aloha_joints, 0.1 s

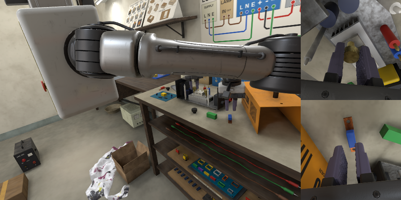R joints 74 49 -90 100 77 -79 19, 518 -261 62, 0 0 -100, -55 84 0, 16. L joints 79 10 -91 71 80 -83 -69, 587 1 88, 0 0 -100, 75 -66 0, 22. Torso joints 319. Base. Camera -73 -613 395, 47 80 -37, 82 -55 -16
[1.375, 0.181, -1.594, 1.245, 1.404, -1.454, -1.210, 0.23, 1.286, 0.849, -1.577, 1.742, 1.348, -1.386, 0.336, 0.17, 0.319, 0.000, 0.000, 0.000]

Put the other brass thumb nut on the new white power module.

[1.392, 0.180, -1.621, 1.245, 1.428, -1.436, -1.722, 0.00, 1.285, 0.849, -1.577, 1.740, 1.347, -1.385, 0.336, 0.17, 0.320, 0.000, 0.000, 0.000]
